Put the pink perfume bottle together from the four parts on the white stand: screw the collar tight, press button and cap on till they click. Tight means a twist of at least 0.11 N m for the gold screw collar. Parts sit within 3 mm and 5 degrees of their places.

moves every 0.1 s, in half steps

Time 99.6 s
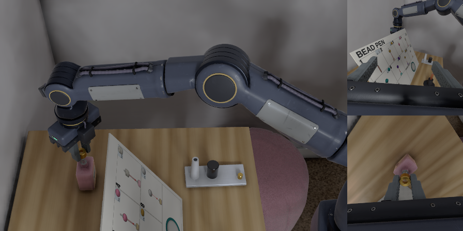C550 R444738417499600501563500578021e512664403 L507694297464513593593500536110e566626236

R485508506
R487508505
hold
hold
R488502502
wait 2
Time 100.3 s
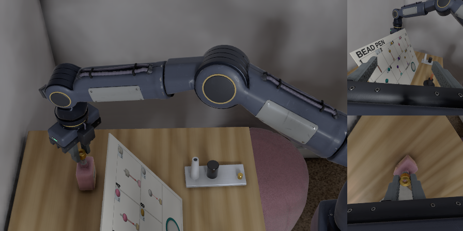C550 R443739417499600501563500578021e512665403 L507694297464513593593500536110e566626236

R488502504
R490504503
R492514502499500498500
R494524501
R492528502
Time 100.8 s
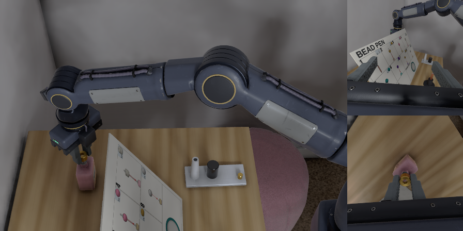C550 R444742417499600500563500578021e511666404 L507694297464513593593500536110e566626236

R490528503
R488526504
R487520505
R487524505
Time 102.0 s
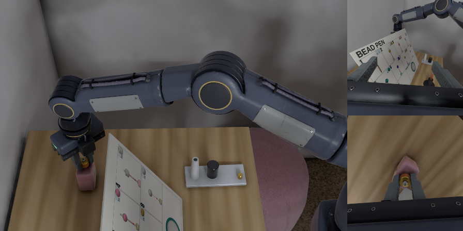C550 R444748417500600500582500558021e510669403 L507694297464513593593500536110e566626236

R488510504499600498500
R490510503500608500500
R490510503500608500500
R490508503499612498500
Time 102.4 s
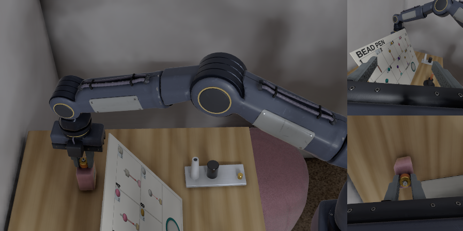C550 R444748417499600500598501481021e510668400 L507694297464513593593500536110e565626236

R488508504499608498500
R490508503497608499500e520436487
R490508503498606501500
R490508503499588498500
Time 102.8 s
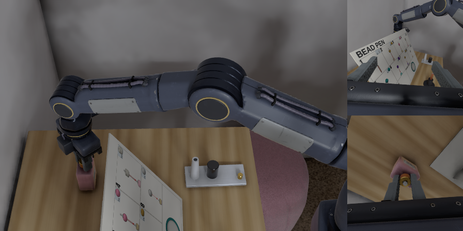C550 R444748417498600500557501418021e509667397 L507694297464513593593500536110e566626236

R490508503499568498500
R490508503499538498500
hold
hold
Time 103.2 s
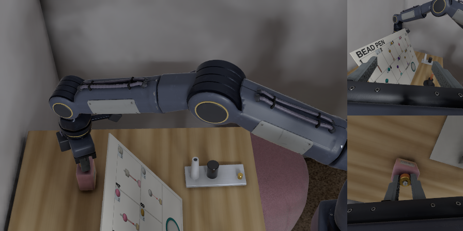C550 R444748417499600500537500407021e508667396 L507694297464513593593500536110e566626236

R488502504500500500500
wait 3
R488502504500500500514
R488502504500500500508
hold
hold
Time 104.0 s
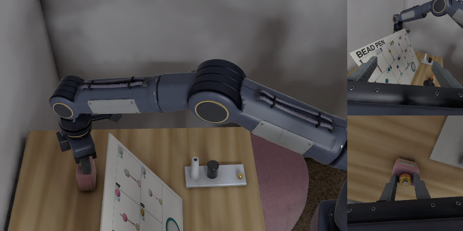C550 R444748417498600500537500407035e509667396 L507694297464513593593500536110e566626236

hold
R488504504499480498500
R490506503501452497500
R490504503502424499500
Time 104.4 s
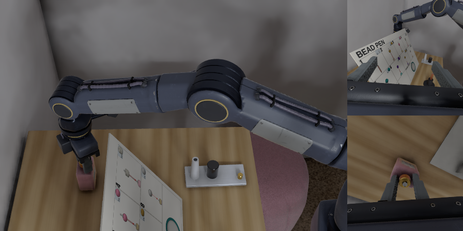C550 R444748417499600500559500419029e509668396 L507694297464513593593500536110e566626236

R488502504500402500500
R488500504500394500500
R488502504500392500500
R488500504500394500500
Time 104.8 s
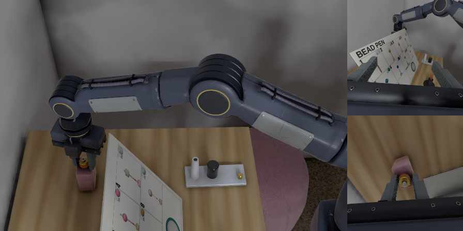C550 R444748417500600499599500484029e510668400 L507694297464513593593500536110e566626236

R488500504500392500500
R488500502500392500500
R488502504500394500500
R487502505500410500500
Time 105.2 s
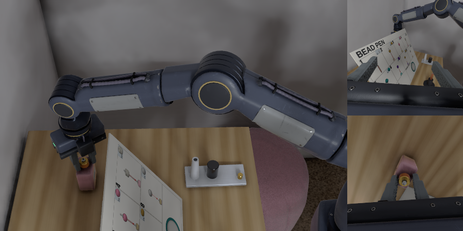C550 R444748417500600499585500553029e510669403 L507694297464513593593500536110e566626236

R487500505501432502486
R488502504502460499500
hold
R488504502500498500500
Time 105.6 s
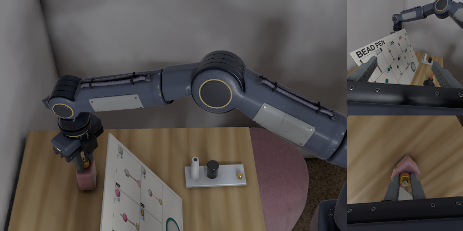C550 R444747417501600500562499578021e510669404 L507694297464513593593500536110e566626236

R488504504500502500500
R488504504500522500500
R488506504500550500493
R488508504500578500504
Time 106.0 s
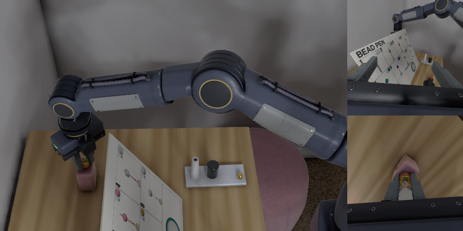C550 R444747417500600500575500566021e511668403 L507694297464513593593500536110e566626236

R488510504500596500500
R488510504499606498500
R488510504499610498500e520438492
R488510504500608500500
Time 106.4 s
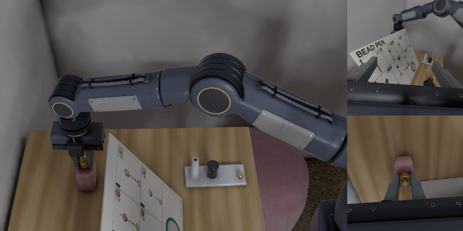C550 R444748417500600499599500486021e510668401 L507694297464513593593500536110e566626236

R490508503500612500500
R490508503499610498500
R490508503499608498500
R490508503499594498500
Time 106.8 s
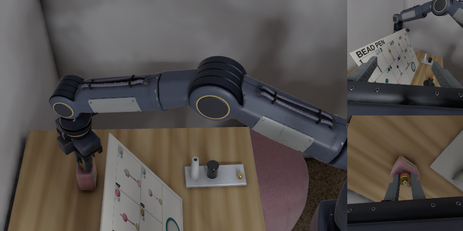C550 R444748417499600500566501425021e509667397 L507694297464513593593500536110e566626236

R490508503500570500500
R490506503500542500500
hold
R490508503499504498500
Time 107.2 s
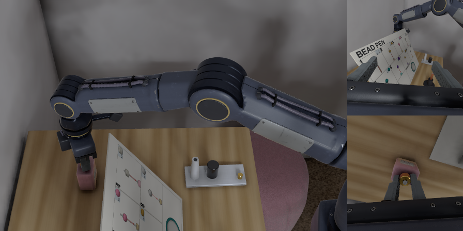C550 R444748417498600500537501407021e509666396 L507694297464513593593500536110e566626236

hold
R488502504500500500500
hold
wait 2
R488502504500500500514
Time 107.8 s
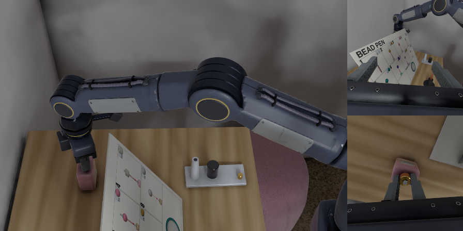C550 R444748417498600500536500407021e509666396 L507694297464513593593500536110e566626236

R488502504500500500508
hold
hold
hold
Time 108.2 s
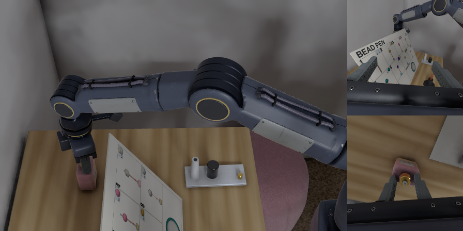C550 R444748417498600500537500407029e509666396 L507694297464513593593500536110e566626236

hold
hold
R488504504499484498500
R490506503499456498500
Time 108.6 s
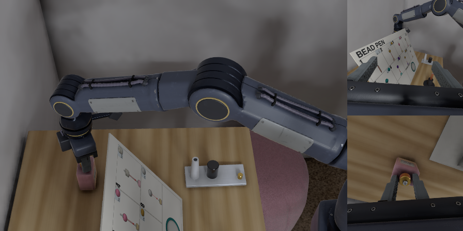C550 R444748417499600499545500411029e509667396 L507694297464513593593500536110e566626236

R490506503502428499500
R488502504502408499500
R488502502500394500500
R488504502500392500500
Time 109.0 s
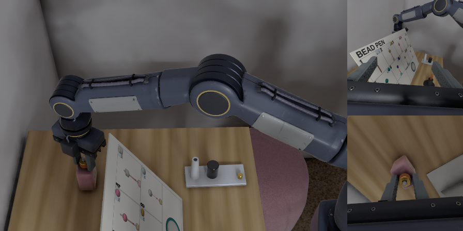C550 R444748417499600499593500462029e509668399 L507694297464513593593500536110e566626236

R488502504502394499500
R488500504502394499500
R488502504500392500500
R488502504500392500500
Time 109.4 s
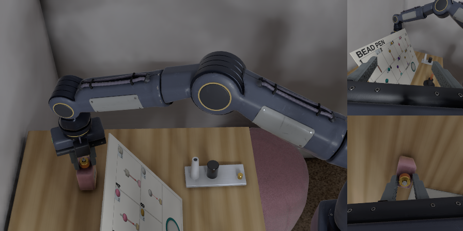C550 R444748417500600499591500541029e510669403 L507694297464513593593500536110e566626236

R488502504500408500500
R488502504500426500486
R487502505500452500500
R488502502500482500500
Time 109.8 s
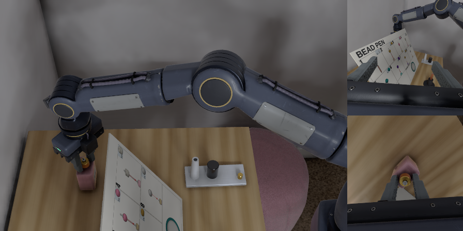C550 R444748417500600500564500577029e511669404 L507694297464513593593500536110e566626236

hold
R488502504
hold
R488502504500500500493
R488504504500516500504
R488504504500544500500
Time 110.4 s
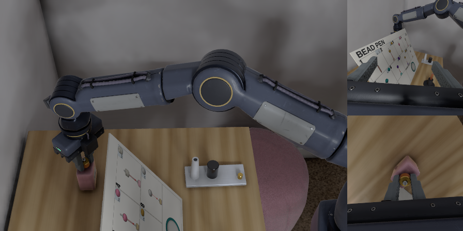C550 R444748417500600500564500577021e511669405 L507694297464513593593500536110e566626236

R488506504499572498500
R488508504499592498500
R488510504500604500500
R488508504500608500500
